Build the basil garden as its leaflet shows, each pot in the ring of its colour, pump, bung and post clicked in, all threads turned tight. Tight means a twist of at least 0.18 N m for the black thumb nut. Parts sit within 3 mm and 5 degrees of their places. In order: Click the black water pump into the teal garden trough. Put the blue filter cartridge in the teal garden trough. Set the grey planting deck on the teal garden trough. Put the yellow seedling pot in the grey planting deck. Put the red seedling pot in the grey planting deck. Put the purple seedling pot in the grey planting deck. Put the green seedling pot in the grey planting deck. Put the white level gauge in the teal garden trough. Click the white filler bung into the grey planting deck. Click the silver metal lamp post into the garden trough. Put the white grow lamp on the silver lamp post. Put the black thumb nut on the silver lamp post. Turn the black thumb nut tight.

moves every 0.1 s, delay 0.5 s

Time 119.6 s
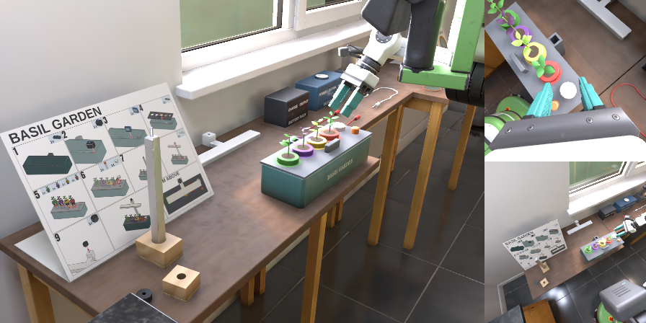C526 R570613563449584479463500593052e672581537

R462491460498491503500
R462492460498491503500
R462493460498492503500
R462494459498492502500
R462494459498492502500
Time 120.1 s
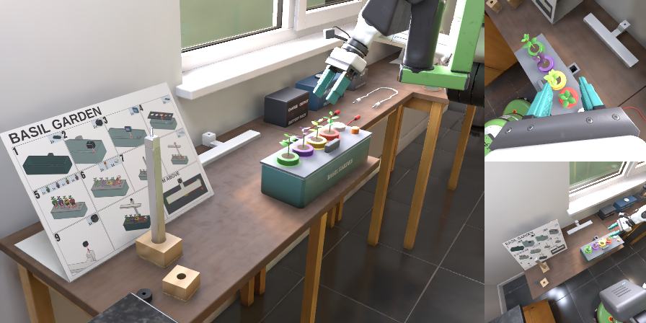C526 R553602545449582473455501589048e661575545

R462495459498493502500
R462495460499493503500
R462495460499493503500
R462496460498494502500
R462496460498494502500
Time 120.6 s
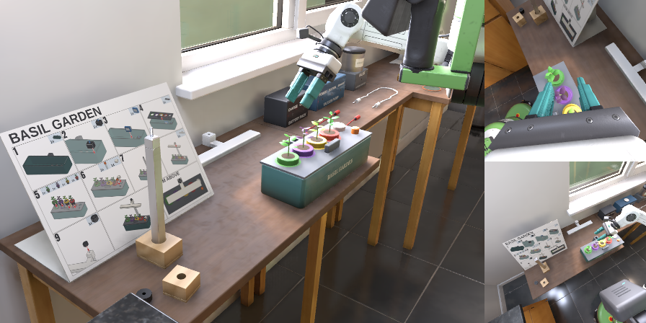C526 R533598523451579463442502581046e641573554

R462496460499493502500
R462496460499493502500
R462496460498492503500
R463496460498492503500
R463496460498491503500
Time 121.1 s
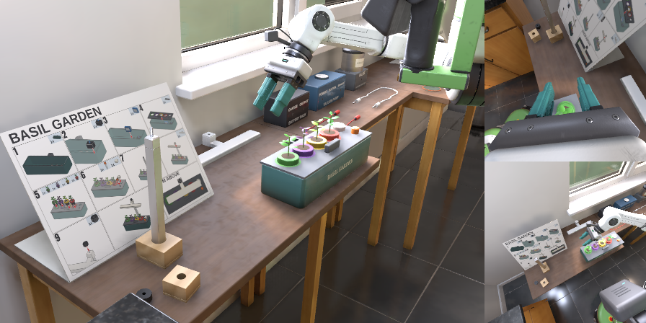C526 R513596502453576455432502573046e615571558

R462495459498491503500
R462496460498493502500
R462496460499496502500
R463498462
R465501463499498501500
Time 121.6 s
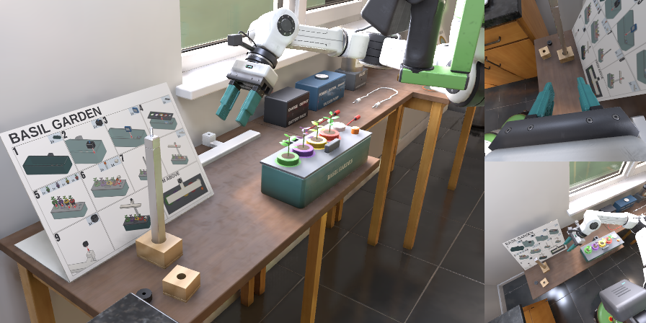C526 R493594481458573446422501562046e586570554

R472506469
R481511478500499501500
R490510488
R496505495
hold
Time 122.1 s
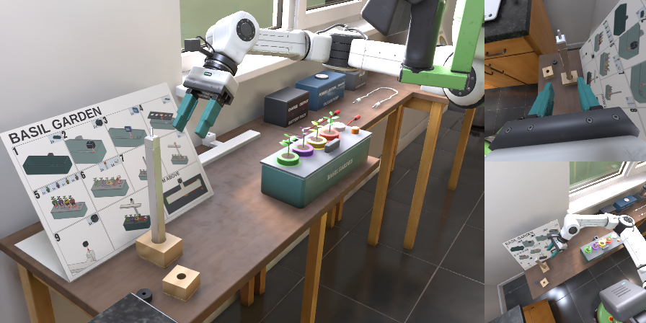C526 R475593462461571441417500556046e566569544

hold
hold
hold
R497506495
R494513489
